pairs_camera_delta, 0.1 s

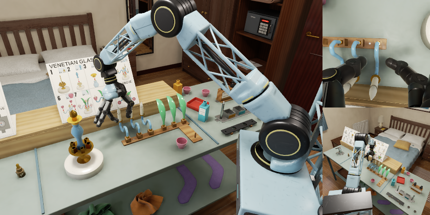R -197 44 1163, 23 92 31, -88 33 -34, 38, tips 0 -32 176, 30 122 159, 0 30 178, -30 124 157. Base. Camera 1651, 1 -84 -54

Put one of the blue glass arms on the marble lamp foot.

position x=+1 y=+18 z=+14 rotation rx=-0.6 ry=-1.6 rz=-0.6 grip=+1 thumb thumb_x=+0 thumb_y=+0 thumb_z=+0 index index_x=+0 index_y=+3 index_z=-3 middle middle_x=+0 middle_y=+1 middle_z=+0 ring ring_x=+0 ring_y=+0 ring_z=+1 | base forward=+0 left=+0 turn_left=+0.0
